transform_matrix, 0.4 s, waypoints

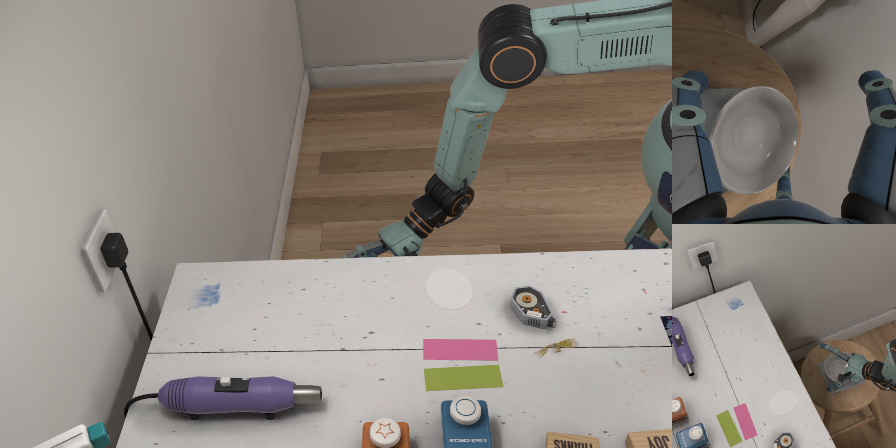R 428 -442 519, 78 -23 -59, 6 -90 43, 142, tips 0 -91 141, 79 45 141, -79 46 141. Camera 1051 315 1512, -46 -61 -65, -74 66 -9
matrix: 0.627 0.060 0.777 0.428 0.372 -0.899 -0.231 -0.442 0.685 0.434 -0.586 0.519; gripper: 0.142; thumb: 0.000 -0.091 0.141; index: 0.079 0.045 0.141; middle: -0.079 0.046 0.141

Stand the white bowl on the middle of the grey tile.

matrix: 0.627 0.060 0.777 0.385 0.372 -0.899 -0.231 -0.429 0.685 0.434 -0.586 0.595
